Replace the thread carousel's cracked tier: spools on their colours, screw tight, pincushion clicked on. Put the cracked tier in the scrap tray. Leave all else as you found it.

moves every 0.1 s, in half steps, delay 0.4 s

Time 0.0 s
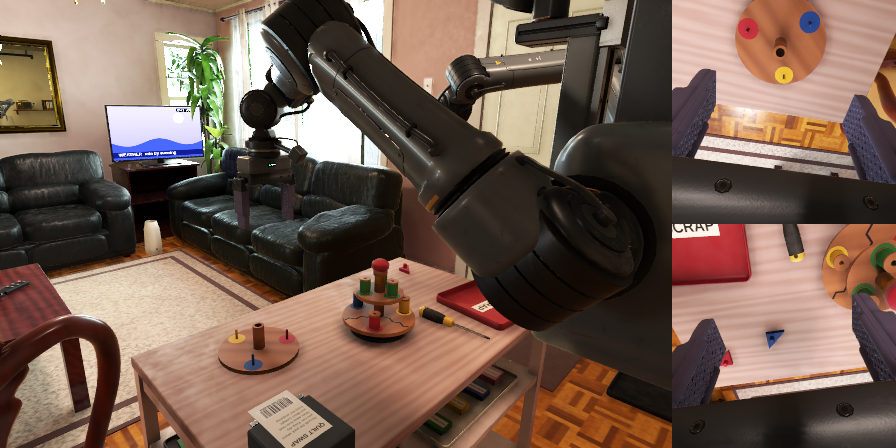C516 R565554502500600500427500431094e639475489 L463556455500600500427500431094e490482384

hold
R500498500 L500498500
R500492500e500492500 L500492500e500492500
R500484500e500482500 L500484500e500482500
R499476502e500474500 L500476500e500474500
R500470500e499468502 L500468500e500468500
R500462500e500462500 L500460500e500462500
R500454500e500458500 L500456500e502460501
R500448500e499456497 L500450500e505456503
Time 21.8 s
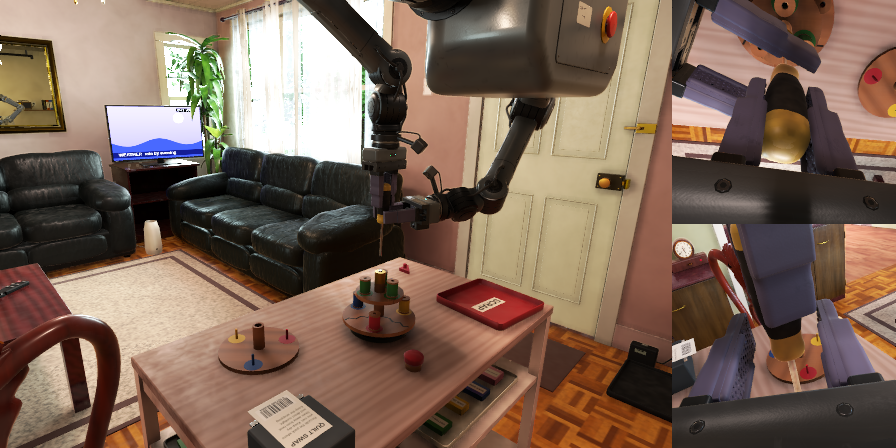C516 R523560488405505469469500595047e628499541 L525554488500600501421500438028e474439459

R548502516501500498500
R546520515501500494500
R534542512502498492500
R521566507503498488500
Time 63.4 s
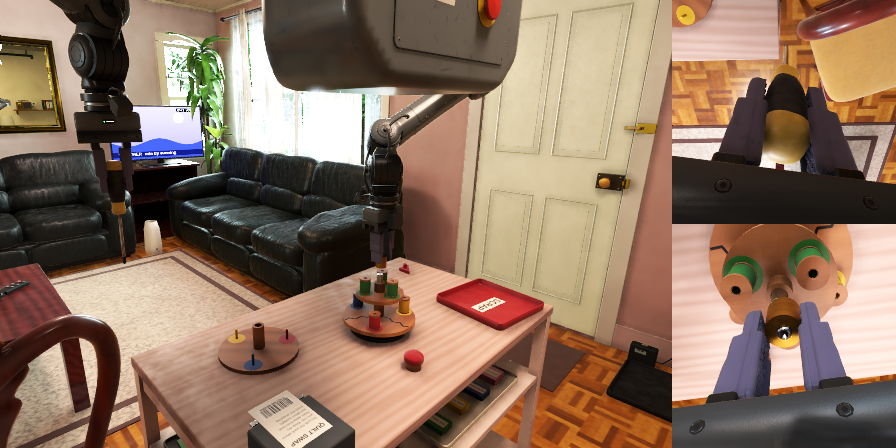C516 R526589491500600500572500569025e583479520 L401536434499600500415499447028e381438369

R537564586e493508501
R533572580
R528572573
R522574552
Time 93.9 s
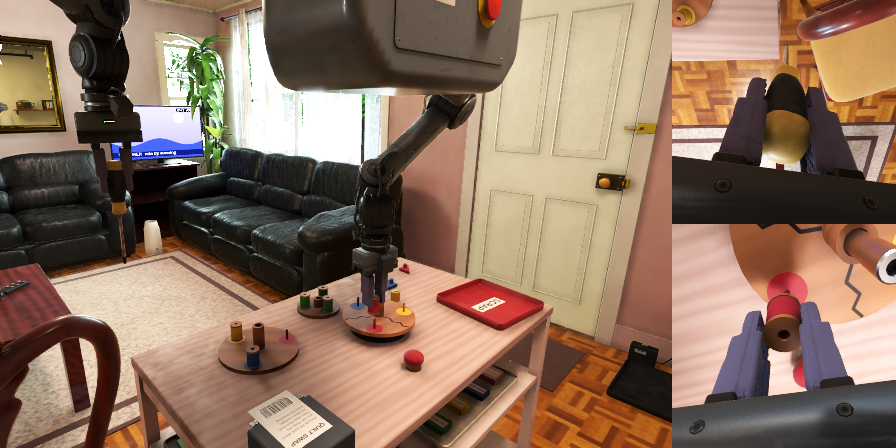C516 R519608472500600501583500556026e567497517 L401536434499600500415500447027e381439369

R387516500500496500500
R390516499500496500500e402516474
R399516499500496500500
R410514499502496501500
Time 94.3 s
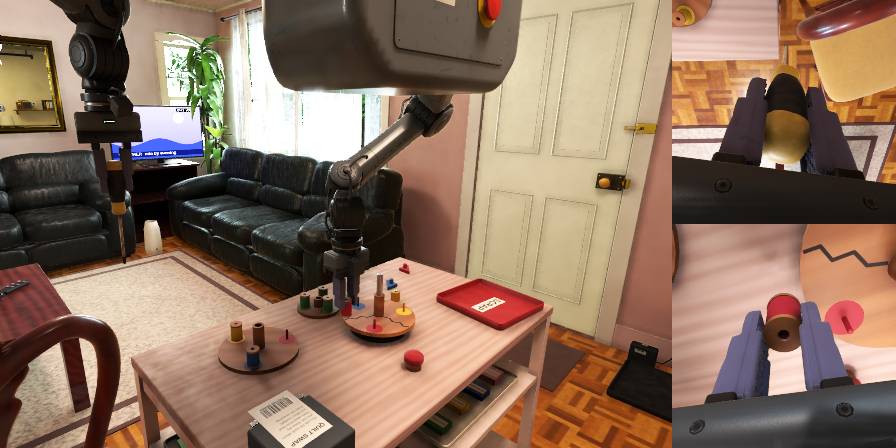C516 R501610472500600500581500559026e553502515 L401536434499600500415499447027e381438369

R434512500
R458508500500498500500
R482504500
R496500500
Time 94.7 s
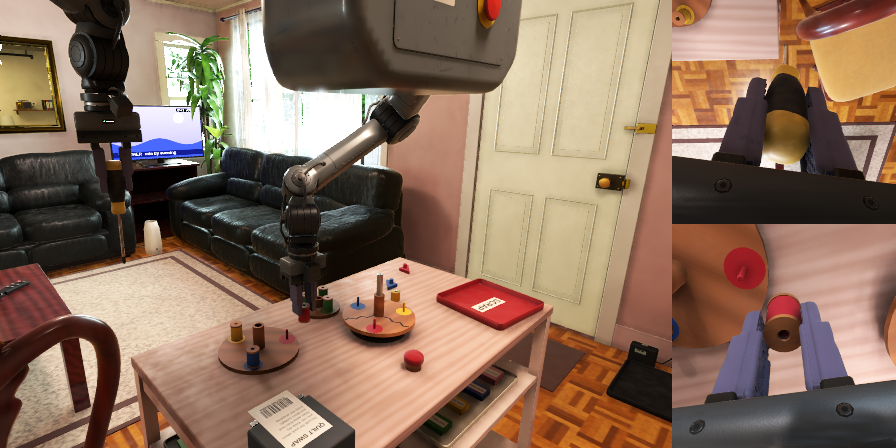C516 R477614472500600500579500561026e532506509 L401536434499600500415499447027e381439369

hold
hold
R500506500
R503516499498500499500
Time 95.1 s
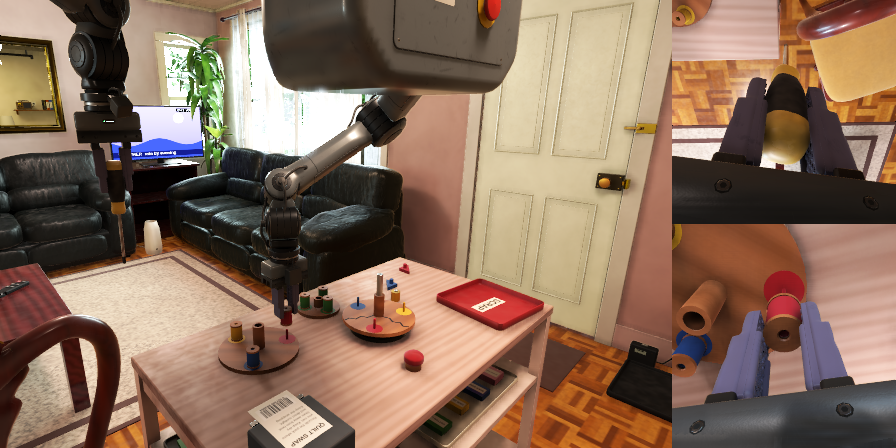C516 R469615472500600500578500562026e524507505 L401536434499600500415499448027e381439369

R504528497
R501534498
R498534499
R497530501
R500522500
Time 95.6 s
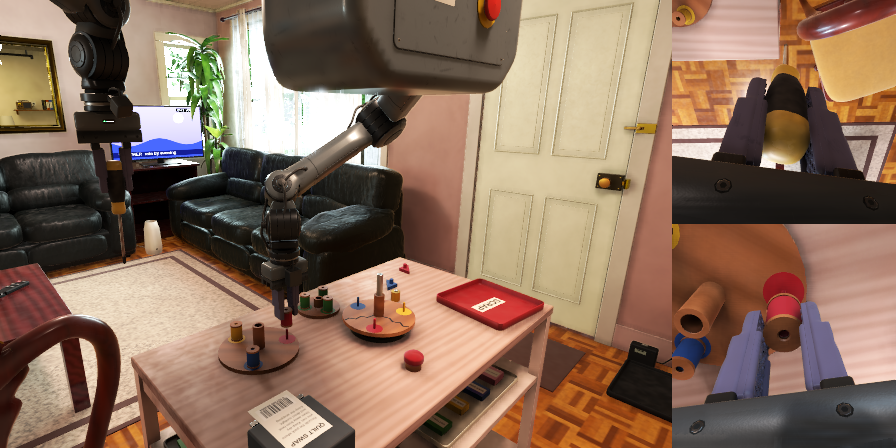C516 R469617472501600500578500562026e524508504 L401536434499600500415499447027e381439369

R502512501500500500517
hold
R499502502
hold
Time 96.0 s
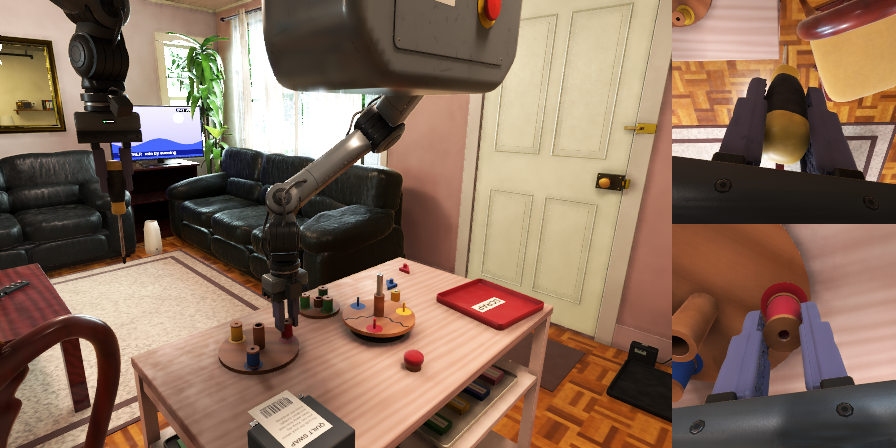C516 R469624472501600500578500562026e522511501 L401536434499600500415499447027e381439369

R500502500
hold
R500498500
R500486500
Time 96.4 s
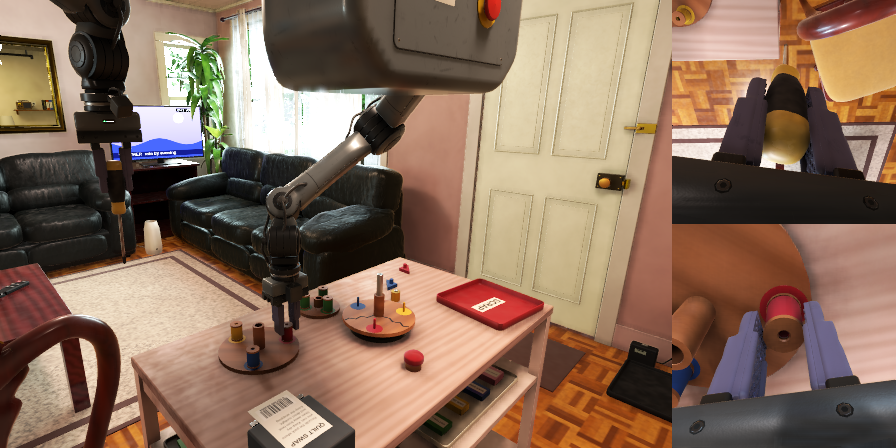C516 R469626472501600500578500562037e522512500 L401536434499600500415499447027e381439369

R500470500
R499448502
R502428501
R512416503500498500500
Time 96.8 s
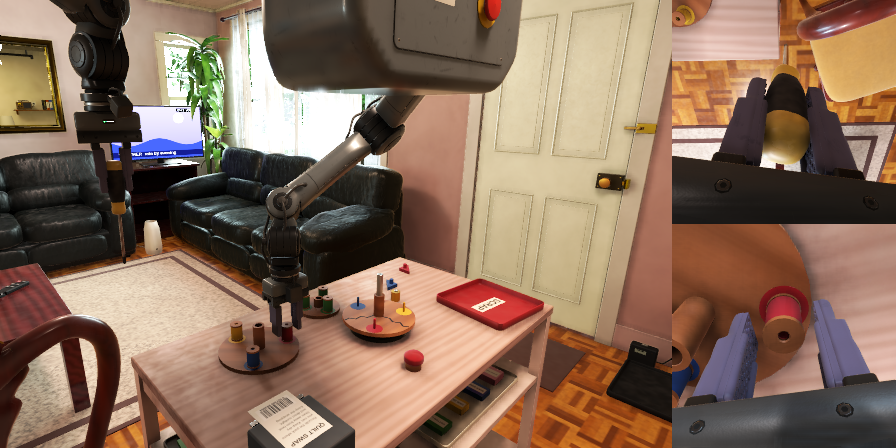C516 R469625472501600500578500562043e522512500 L401536434499600500415499447027e381439369

R527412508
R550416517500498500500e547456546
R573426523e565454549
R593450528498496499500
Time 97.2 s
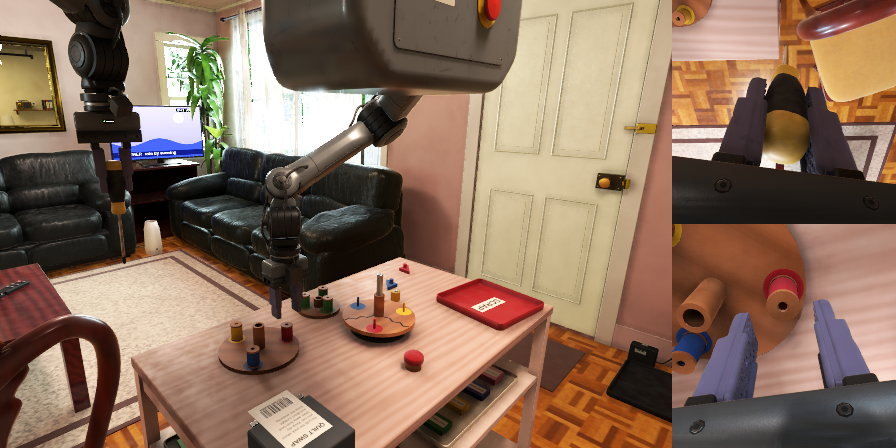C516 R470612472500600500578500562043e524507505 L401536434499600500415500447027e381439369

R604472532498494499500
R611490532500496500500
R611500532500496500500
R607502531501496498500
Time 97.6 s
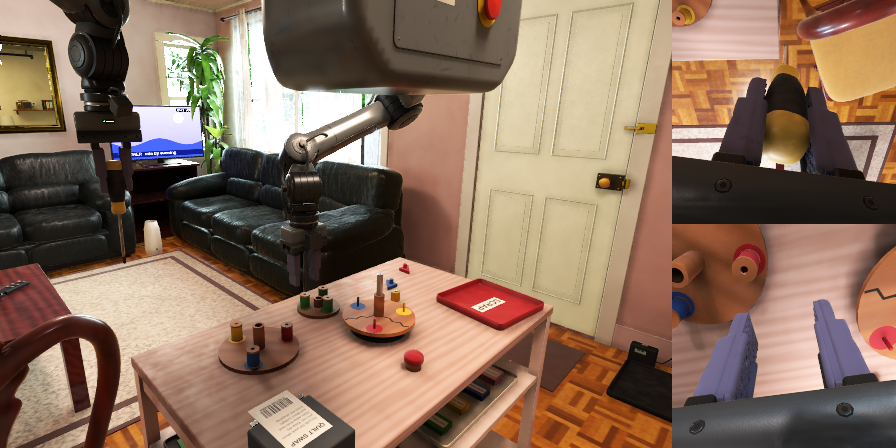C516 R482595476500600500577500564043e535498515 L401536434499600500415500448027e381438369

R600502532500496500500
R585502527500496500500
R568502521
R538502513500498500500
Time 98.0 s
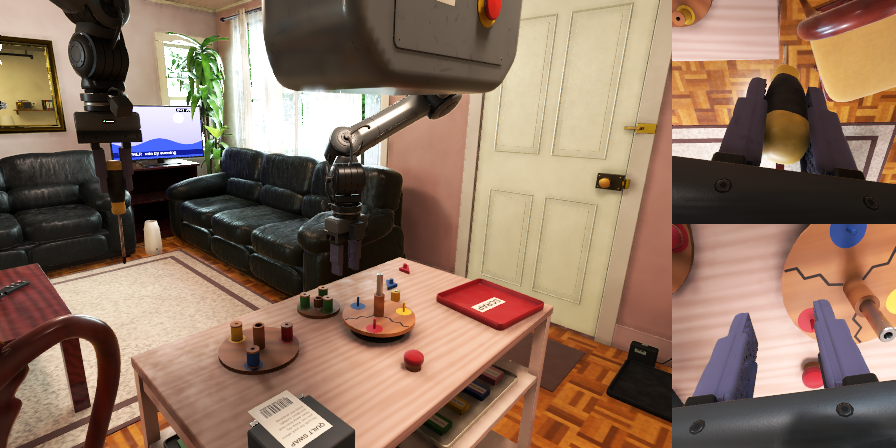C516 R507593483500600500575500567043e559491521 L401536434499600500415500447027e381438369

R519500507
R506500501
hold
hold
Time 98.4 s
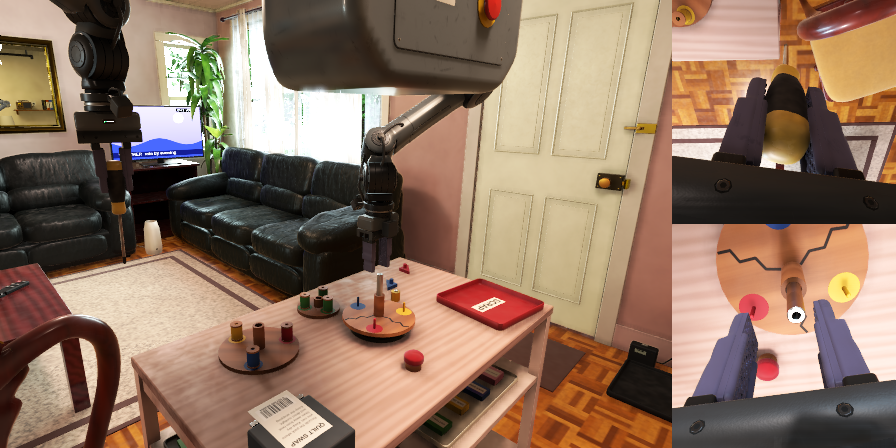C516 R524593489500600500573500568043e579485519 L401536434499600500415500447027e381438369

hold
R498512499
R497526501
R500544500e485516499
R498558499
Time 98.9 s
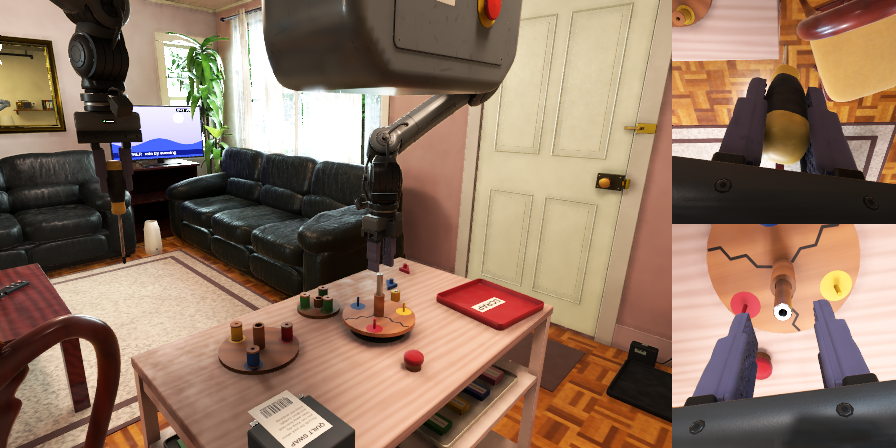C516 R525593489500600500573500569043e582483519 L401536434499600500415499447027e381438369

R497566501
R500564500
R500554500
R500542500
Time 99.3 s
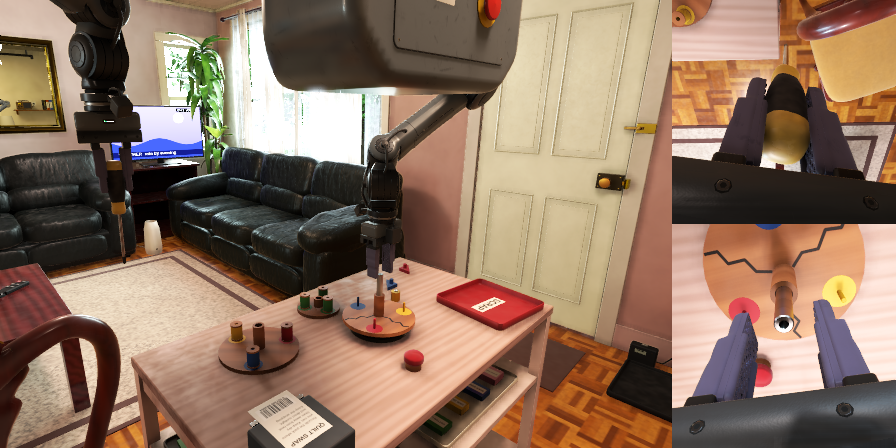C516 R525599489500600500573500569043e580486519 L401536434499600500415499447027e381438369

R500524500
R500508500502500501474
hold
hold
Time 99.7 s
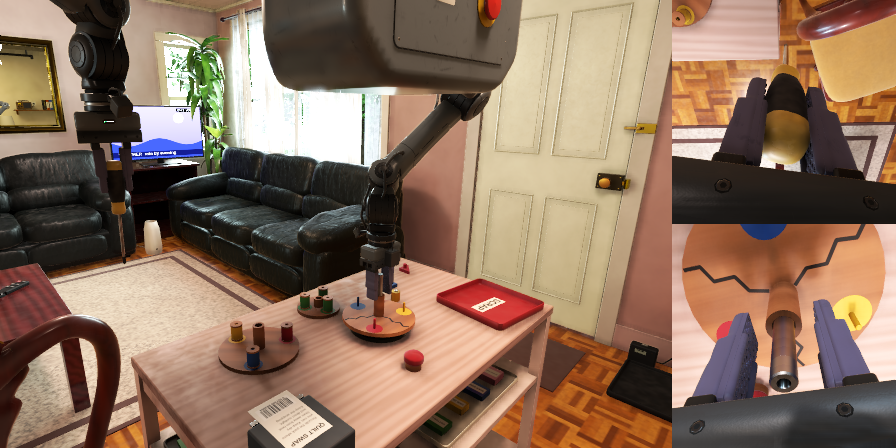C516 R525613489500600500573500569043e575493517 L401536434499600500415499447027e381438369

hold
hold
hold
hold
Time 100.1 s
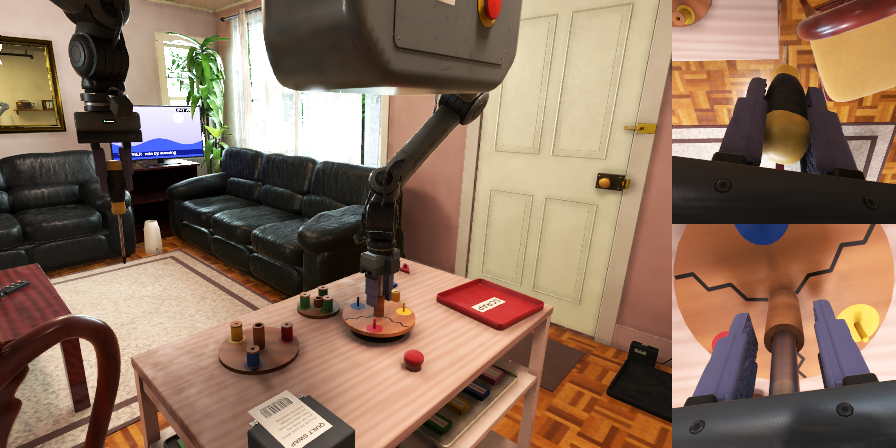C516 R525616489500600501573500569043e575495516 L401536434499600500415499447027e381438369

hold
R500500500500500500490
R500496500
R500488500
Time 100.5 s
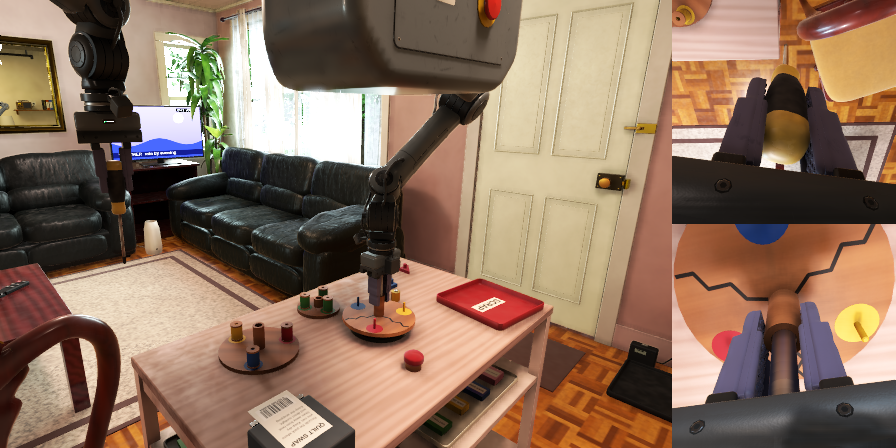C516 R525616489500600501573500569025e575495516 L401536434499600500415499447027e381438369

R499470502
R499452502
R499432502
R499420502
R500418500e519458511
R500420500e515460510
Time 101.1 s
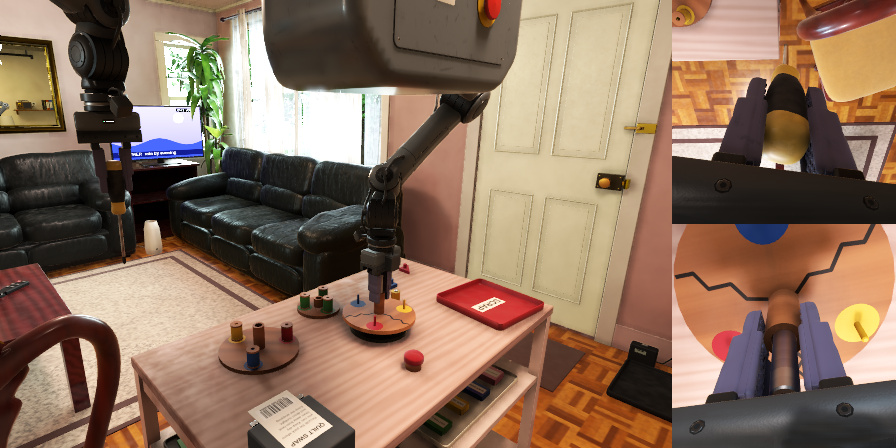C516 R525613489500600501573500569025e576493517 L401536434499600500415499447027e381438369

R500426500e514464507
R500436500
R500456500
R502478501
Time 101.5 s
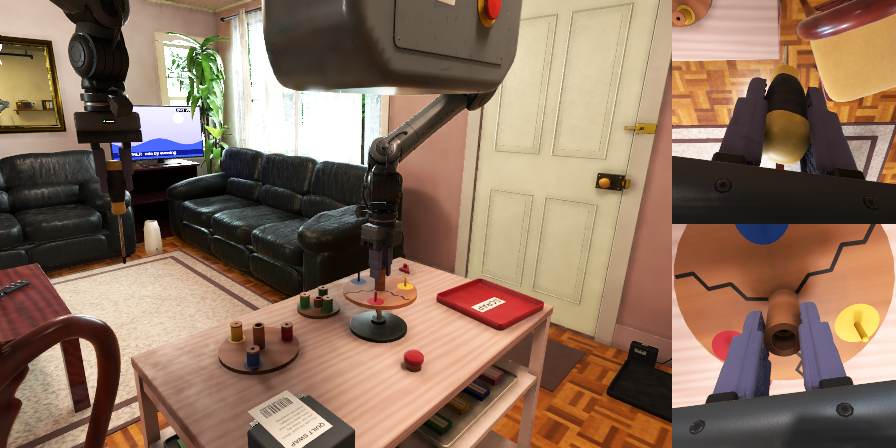C516 R525596489500600501573500569025e581485519 L401536434499600500415500447027e381438369

R509492504
R523498508
R545500517
R565500526
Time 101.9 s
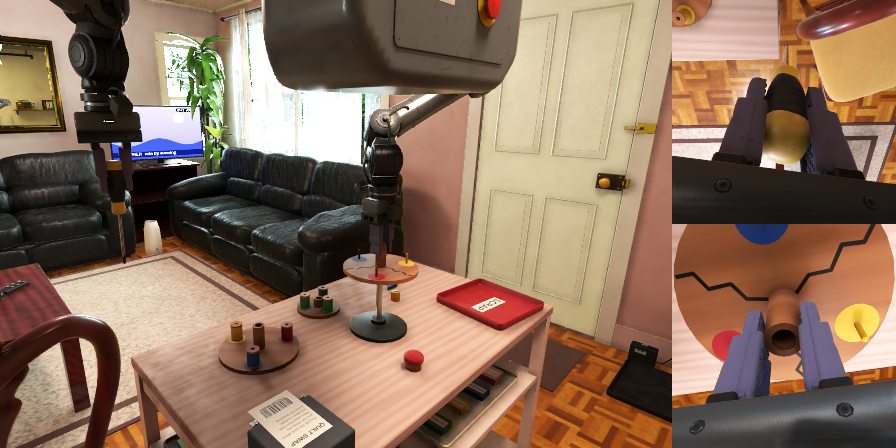C516 R525582489500600501573500569025e584478520 L401536434499600500415500447027e381438369

R583500535
R593502537
R596512536
R595522538
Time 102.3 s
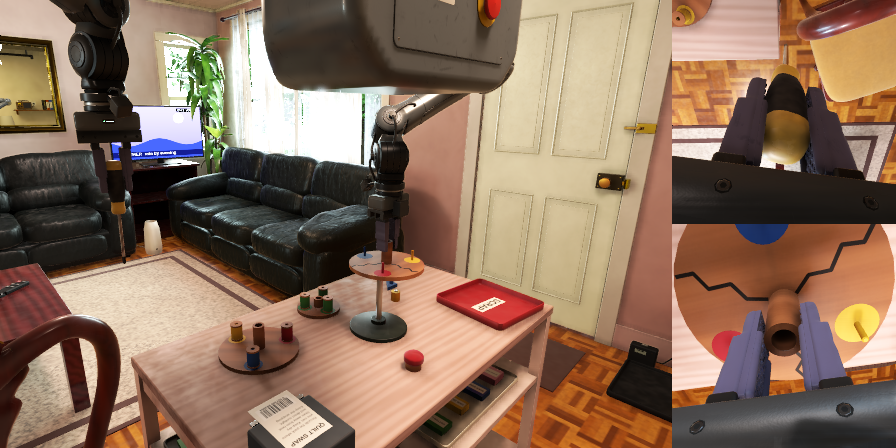C516 R530581491500600501573500569025e590475518 L401536434499600500415499447027e381438369

R597536539
R597546539
R595550538
R595550538
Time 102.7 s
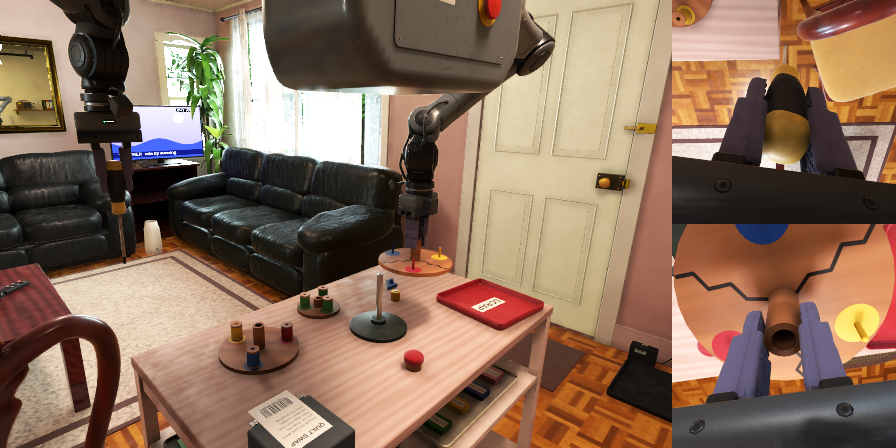C516 R550583499500600500573500569025e607465508 L401536434499600500415500448027e381438369

R597550539
R595550538
R593550537
R589550536
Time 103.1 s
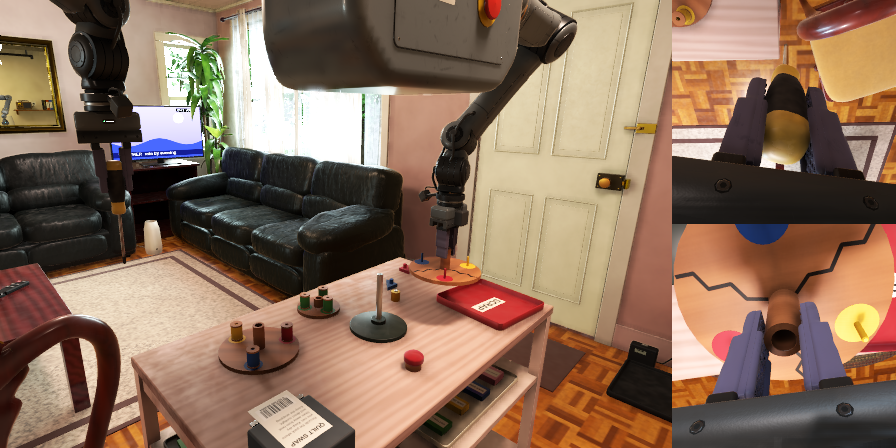C516 R571593507500600500573500569025e614460503 L401536434499600500415500447027e381438369

R574544531
R554536521
R530522512
R514508507
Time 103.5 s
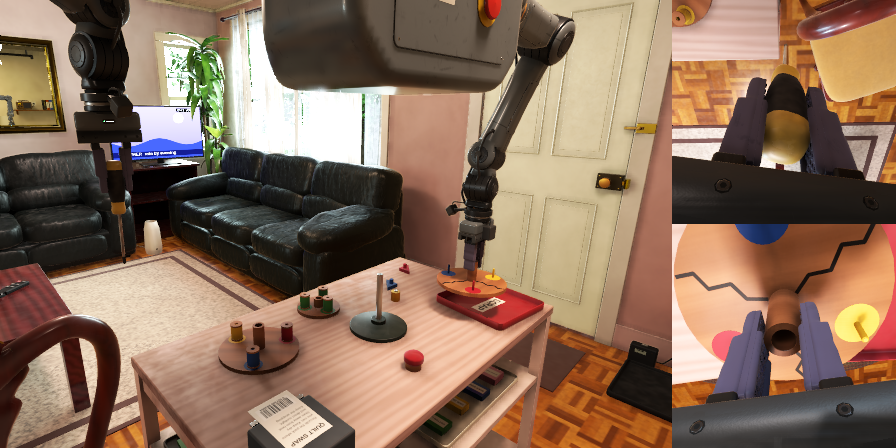C516 R592604516500600500573500569025e613463503 L401536434499600500415499447027e381438369

hold
hold
hold
R502506501
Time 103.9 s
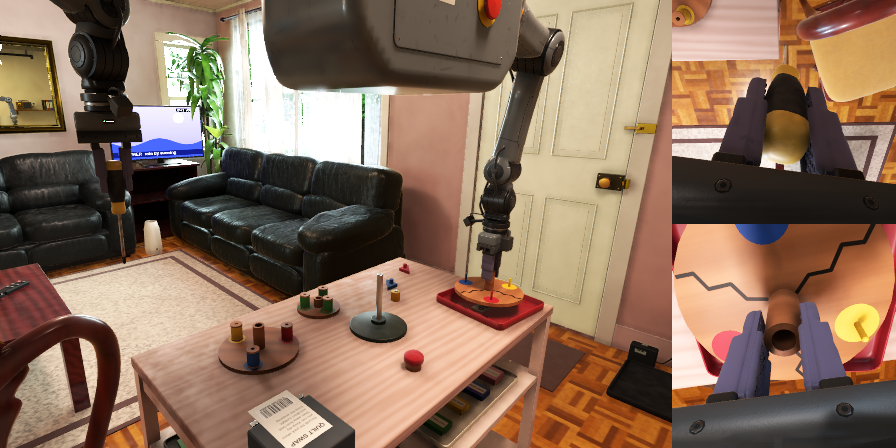C516 R605612521500600501573500569025e610469505 L401536434499600500415499447027e381438369

R504514502
R503526499499500502500
R501532498e475530515
R500530500e476530513
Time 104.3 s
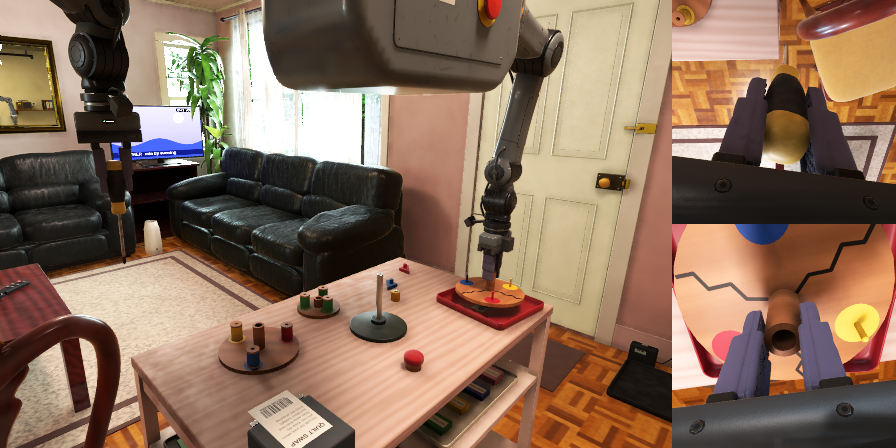C516 R606613521500600501573500569025e610469505 L401536434499600500415499447027e381438369

R497524505
R503516499
R500508500500500500516
hold
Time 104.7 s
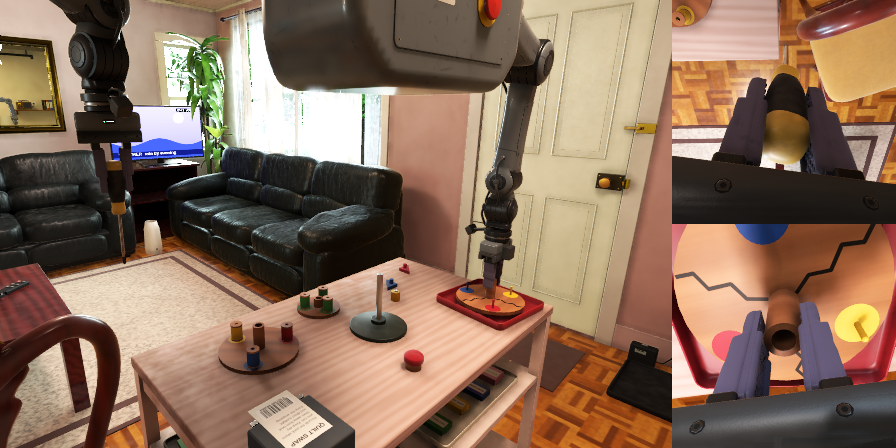C516 R606619521499600500573501569025e606474507 L401536434499600500415499447027e381438369

hold
hold
hold
hold
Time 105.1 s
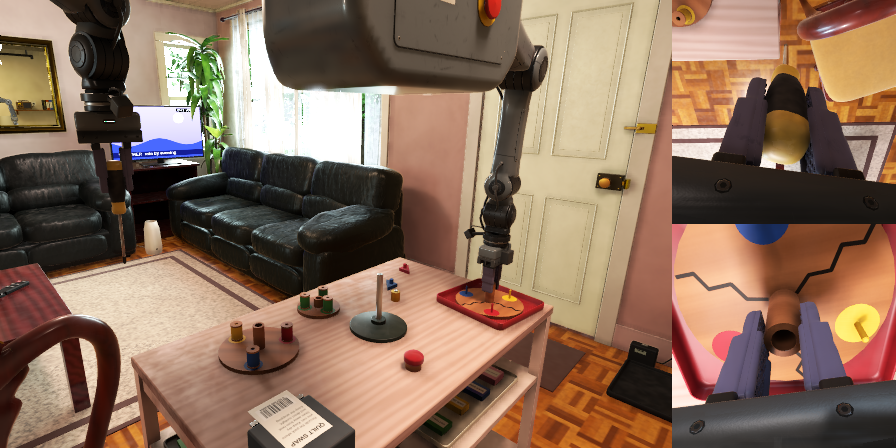C516 R606622522499600500573500569025e604477508 L401536434499600500415500447027e381438369

R500498500
R500486500
R500472500
R500448500
R498426499
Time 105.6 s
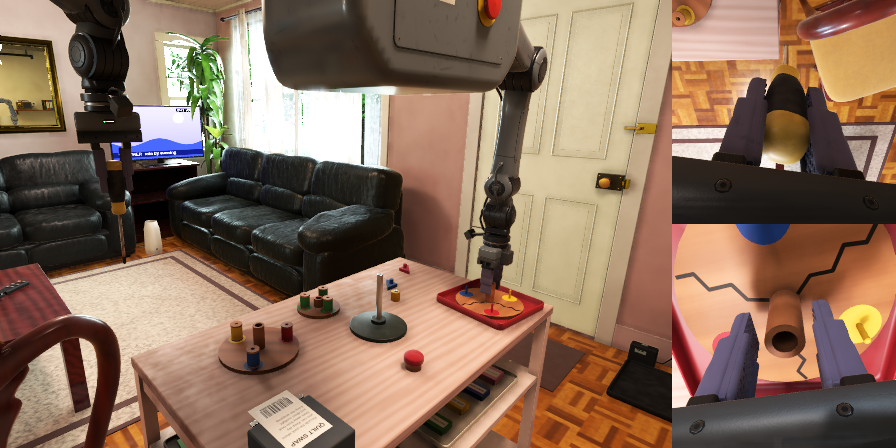C516 R606622521499600500573500569041e604478508 L401536434499600500415499447027e381438369

R490414498
R475414493
R449426481
R429442473
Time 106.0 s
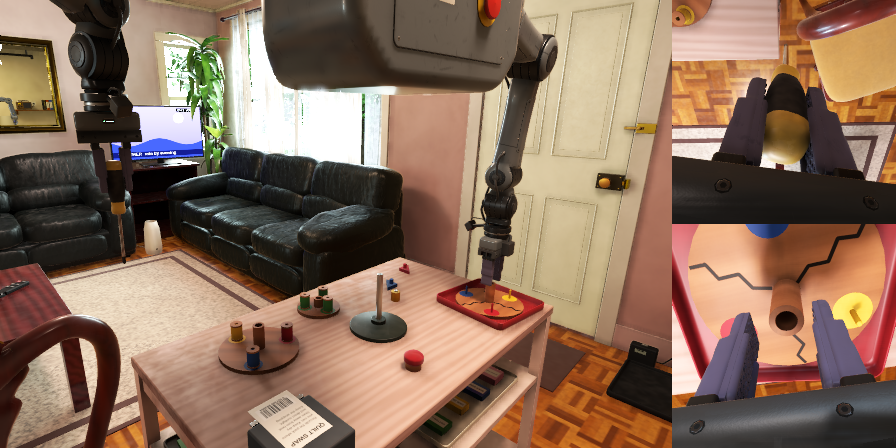C516 R606613521499600500573500569041e608471507 L401536434499600500415500447027e381438369

R408466465
R399486461
R394496459
R393498460
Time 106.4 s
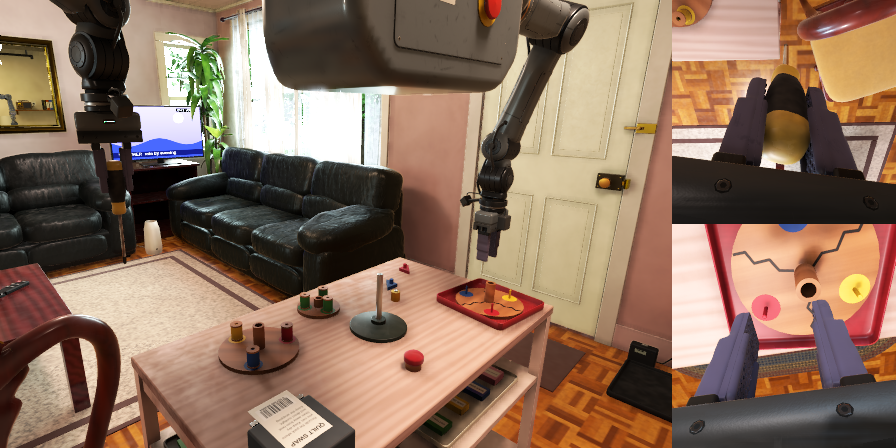C516 R598596518499600500573500569041e617457499 L401536434499600500415500447027e381438369

R394500461
R394500461
R394500461
R395500459
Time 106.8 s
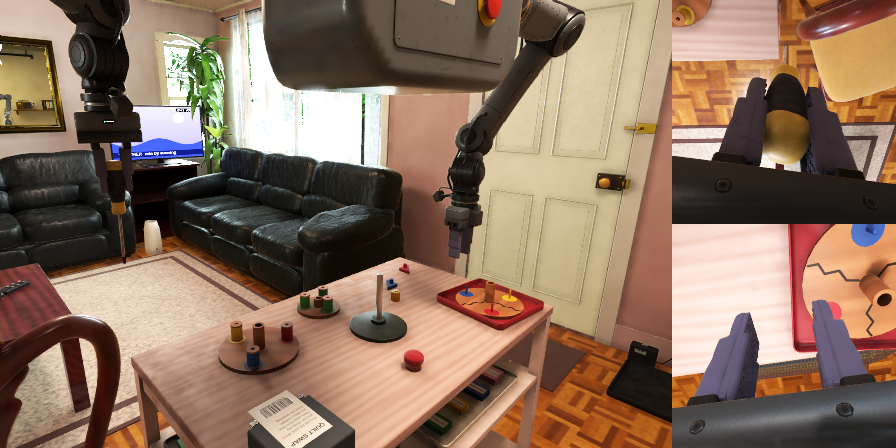C516 R576592510499600500573500569041e616457500 L401536434499600500415499447027e381438369

R395500459e427552543
R395500459e413552543
R394500461e404552539
R397502460
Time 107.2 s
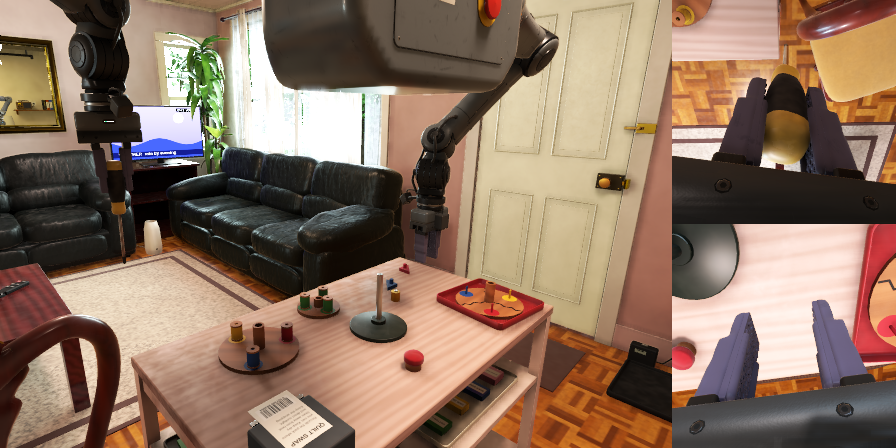C516 R552592501499600500573500569041e607467508 L401536434499600500415499447027e381438370

R396502462
R395504459
R394510461
R395520459
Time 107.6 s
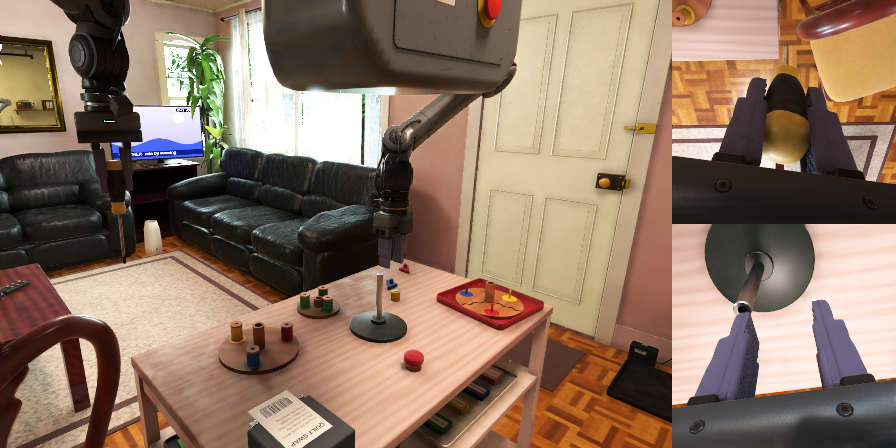C516 R529592492499600500573501569041e589478517 L401536434499600500415499447027e381438369

R395526459
R395532459e382538478
R394532461
R394532461500500500500
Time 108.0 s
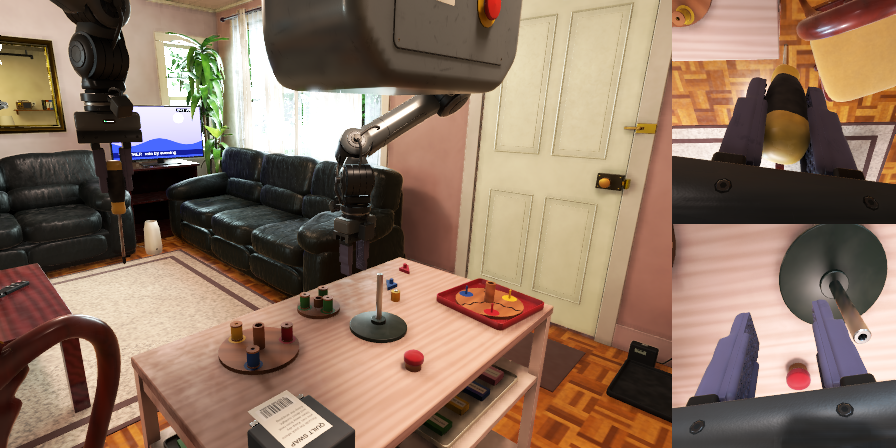C516 R506594484499600500573501569041e565490521 L401536434499600500415499447027e381438370

R397532460
R400532459
R407532463500500500500
R421530470
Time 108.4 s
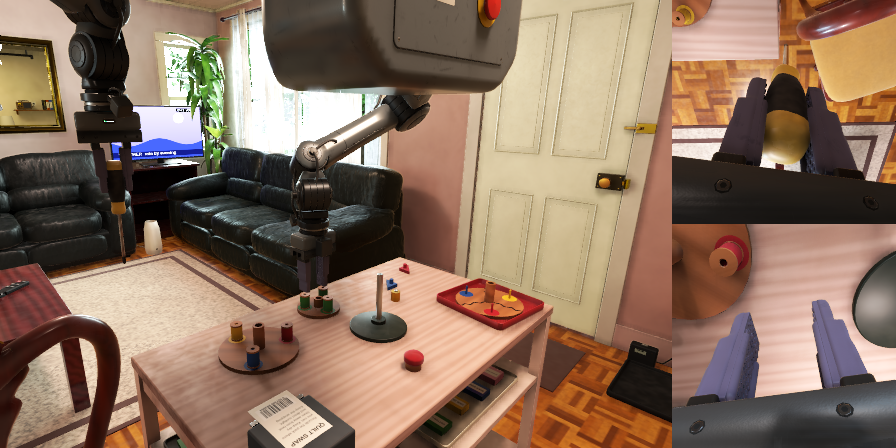C516 R482601475499600500573501569041e539499516 L401536434499600500415499447027e381438370

R445520481
R468512489
R486506496
R496502498
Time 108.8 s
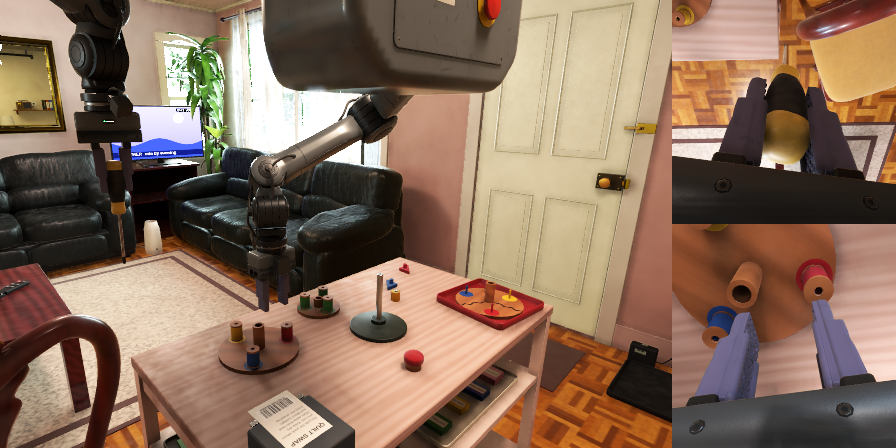C516 R461609466500600500573500568041e518505504 L401536434499600500415499447027e381438370

hold
hold
R501512498
R501526498
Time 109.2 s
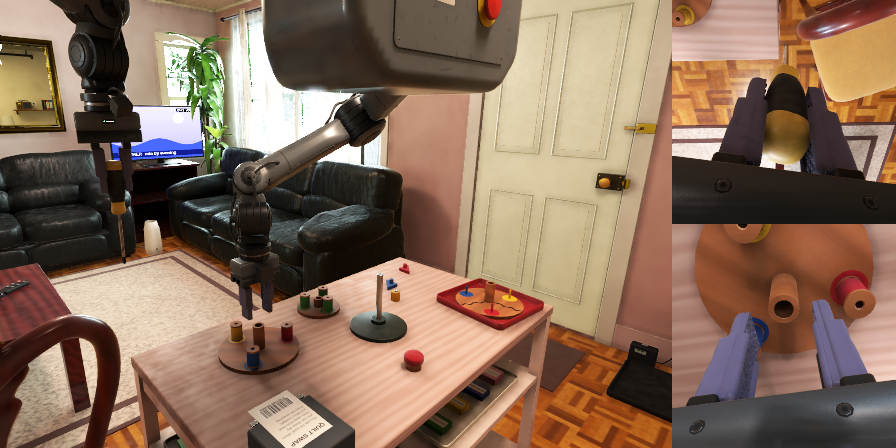C516 R454611464500600500573500568041e511507497 L401536434499600500415499447027e381438369

R502540496
R500550500
R500540500
R500522500500500500476
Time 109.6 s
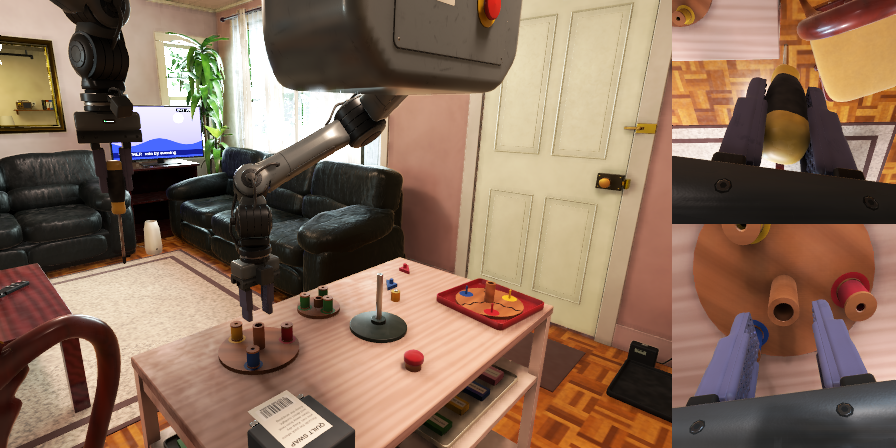C516 R454613464500600500573500568041e511507497 L401536434499600500415499447027e381438369

R500508500
hold
hold
hold
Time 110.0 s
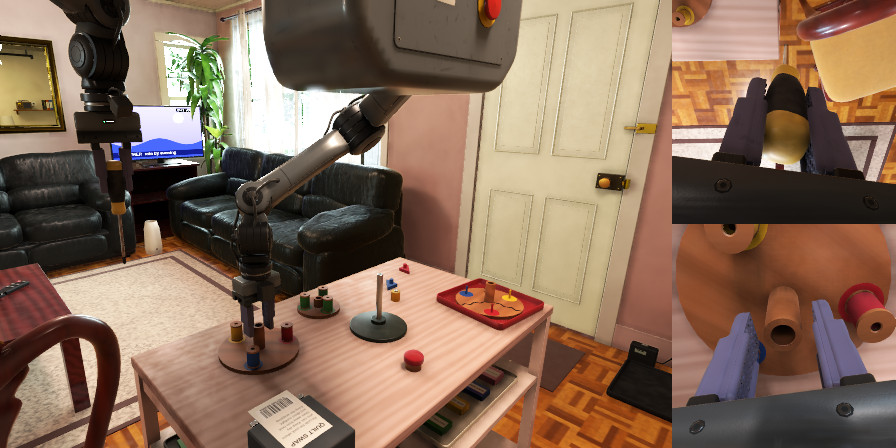C516 R455622463500600500573500569041e510511493 L401536434499600500415499447027e381438369

hold
R500498500500500500490
R500490500500500500490
R499476502
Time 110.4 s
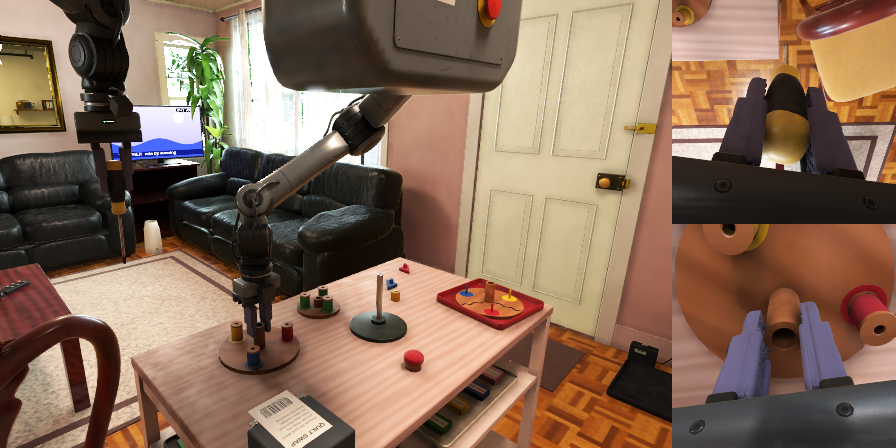C516 R455622463500600500573500569025e510511492 L401536434499600500415499447027e381438369

R497454501
R499436502
R508426506
R523424508
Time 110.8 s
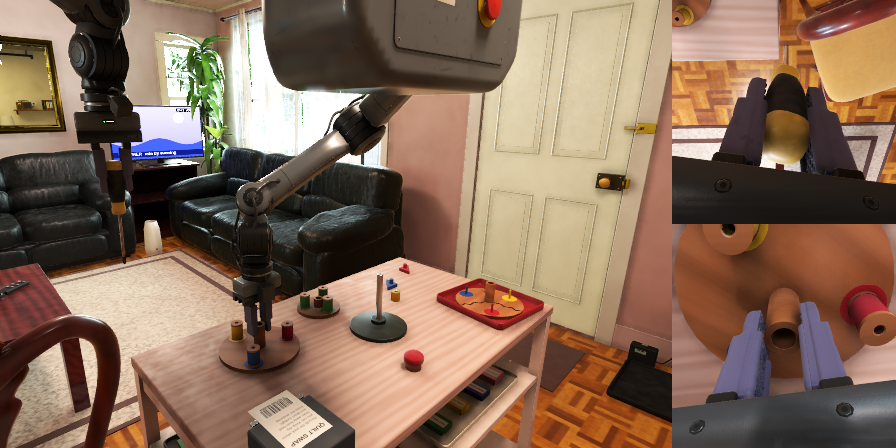C516 R455621463500600500573500569025e510511492 L401536434499600500415499447027e381438369

R541424515
R560426522
R575426529e550444563
R585428531e544418570
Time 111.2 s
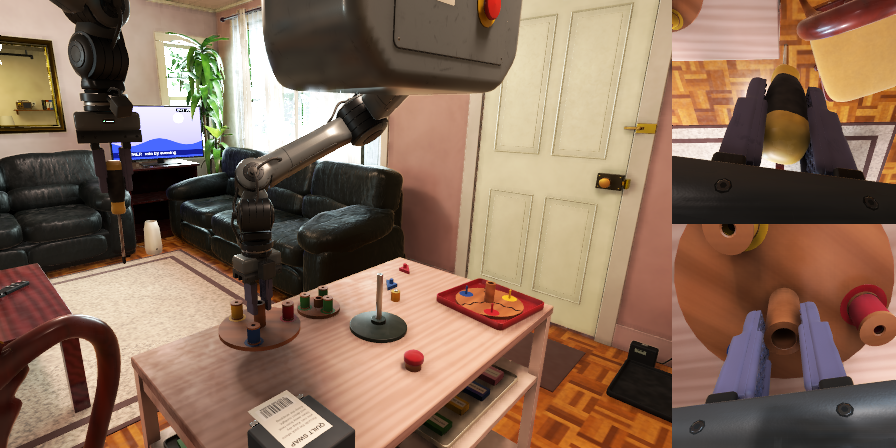C516 R456607464500600500573500568025e512507499 L401536434499600500415500447027e381438369

R588438533e556426560
R591454532
R591474532
R589492531
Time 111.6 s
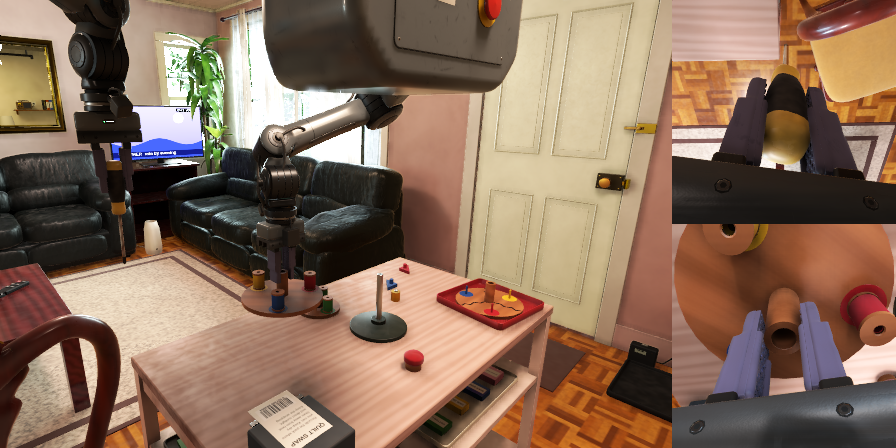C516 R470590469499600500573500569025e522498511 L401536434499600500415500447027e381438369

R589500531
R588502533
R588502533
R587502532
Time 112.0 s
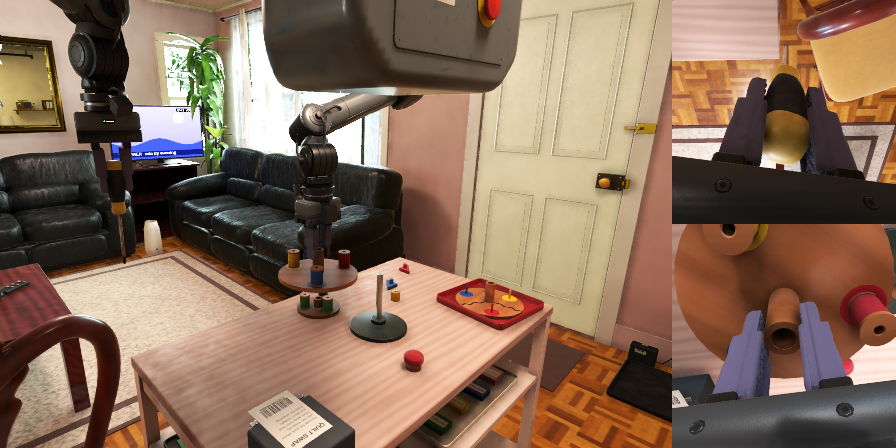C516 R490581476499600500573500568025e539486522 L401536434499600500415500447027e381438369

R579500529
R570500524
R553500519
R533500514
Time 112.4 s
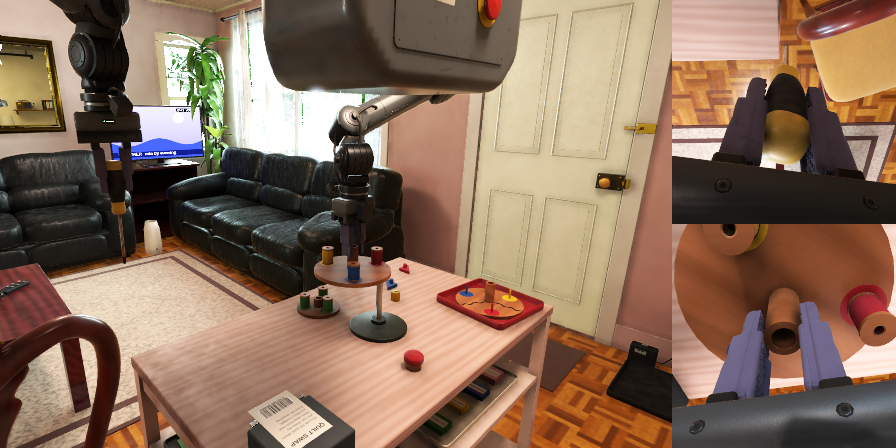C516 R510582483500600500573500569025e561482524 L401536434499600500415500447027e381438369

R514500507
hold
hold
hold
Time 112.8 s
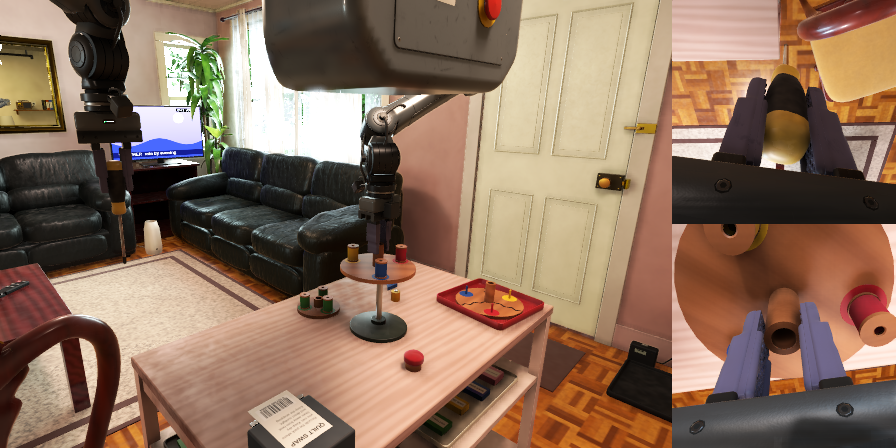C516 R524582488500600500573500569025e580477521 L401536434499600500415500447027e381438369

R499504502
R499510502
R500518500
R500522500
R500518500
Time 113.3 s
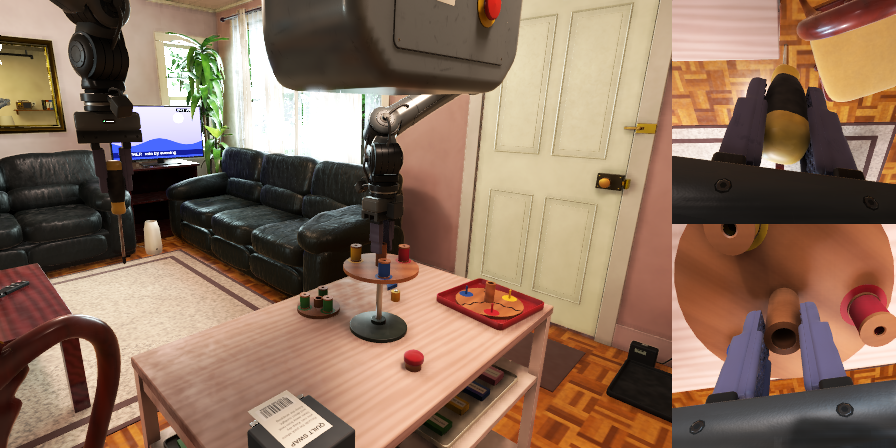C516 R525582489500600500573500569025e582477521 L401536434499600500415499447027e381438369

R499512502
R500506500
R500502500
hold
